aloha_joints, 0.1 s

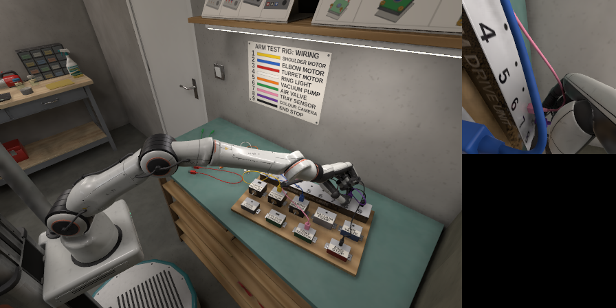R joints 24 55 56 -164 -11 108, 910 -393 63, 31 -68 -66, 92 39 4, 0, tips 20 53 154, 26 80 158, 9 65 89, -15 61 79, -32 59 72. Torso joints 480. Base. Camera 273 -674 731, 38 70 -60, 85 -52 -7
[0.411, 0.963, 0.976, -2.858, -0.191, 1.886, 0.00, 0.020, 0.053, 0.154, 0.026, 0.080, 0.158, 0.009, 0.065, 0.089, -0.015, 0.061, 0.079, -0.032, 0.059, 0.072, 0.480, 0.000, 0.000, 0.000]

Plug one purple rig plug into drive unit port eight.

[0.416, 0.984, 0.963, -2.848, -0.198, 1.875, 0.00, 0.027, 0.075, 0.142, 0.031, 0.058, 0.144, 0.009, 0.065, 0.089, -0.015, 0.061, 0.079, -0.031, 0.059, 0.072, 0.479, 0.000, 0.000, 0.000]
